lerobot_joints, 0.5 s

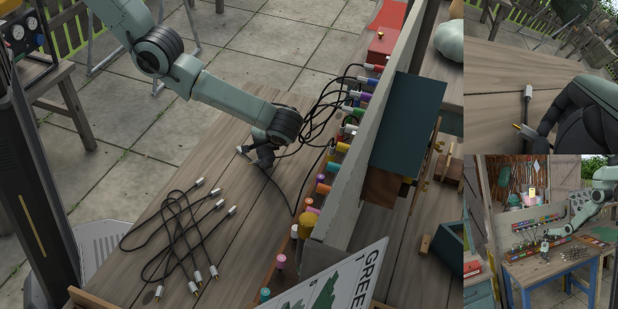R joints 37 35 39 -147 94 50, 547 -224 18, 7 2 -100, 4 100 2, 0, tips 22 45 129, 25 62 131, 8 53 77, -13 50 69. Torso joints 822. Base. Camera 163 -1175 980, 21 70 -68, 96 -29 0
{"j1.pos": 37.1, "j2.pos": 35.2, "j3.pos": 38.7, "j4.pos": -147.3, "j5.pos": 94.3, "j6.pos": 50.4, "grip.pos": 0, "thumb_x.pos": 21.6, "thumb_y.pos": 44.8, "thumb_z.pos": 128.6, "index_x.pos": 25.2, "index_y.pos": 61.9, "index_z.pos": 130.9, "middle_x.pos": 8.2, "middle_y.pos": 53.1, "middle_z.pos": 77.4, "ring_x.pos": -13.4, "ring_y.pos": 50.1, "ring_z.pos": 69.1, "t1.pos": 822.1, "forward.pos": 0.0, "left.pos": 0.0, "turn_left.pos": 0.0}

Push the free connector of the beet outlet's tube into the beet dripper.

{"j1.pos": 37.2, "j2.pos": 33.8, "j3.pos": 43.7, "j4.pos": -147.0, "j5.pos": 97.0, "j6.pos": 52.0, "grip.pos": 0, "thumb_x.pos": 22.9, "thumb_y.pos": 51.0, "thumb_z.pos": 125.9, "index_x.pos": 26.7, "index_y.pos": 55.5, "index_z.pos": 127.3, "middle_x.pos": 8.3, "middle_y.pos": 52.5, "middle_z.pos": 82.5, "ring_x.pos": -13.4, "ring_y.pos": 49.2, "ring_z.pos": 73.4, "t1.pos": 822.0, "forward.pos": 0.1, "left.pos": 0.0, "turn_left.pos": 0.0}
